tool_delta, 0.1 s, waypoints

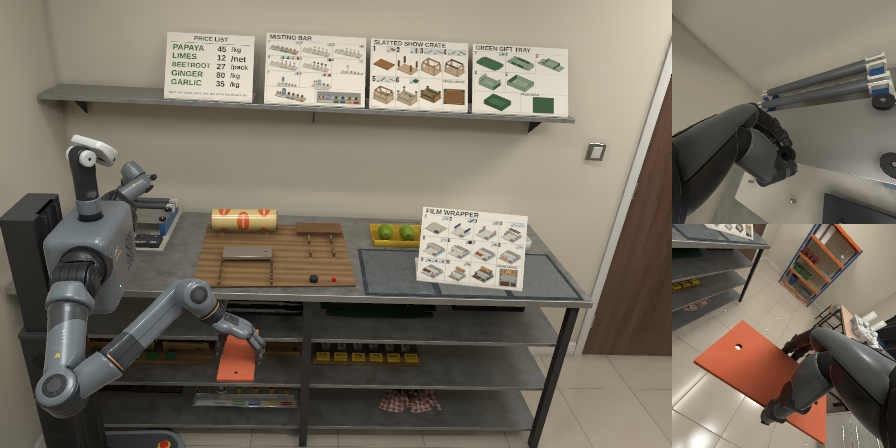R -204 930 1123, 0 100 0, 100 0 7, 84, tips 17 -4 124, 28 97 125, 6 97 125, -17 97 122. L -830 979 2105, -1 100 0, 67 0 -74, 20, tips 17 -26 123, 25 -62 124, 6 -63 125, -14 -43 57. Base. Camera 1131, 2 43 90, 100 -6 0

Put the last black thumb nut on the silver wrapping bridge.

R500501499499501499485t502532501i505481501m496489500r494494500 L500500500500500500485t502476492i499511496m500513494r500500500 B420500500
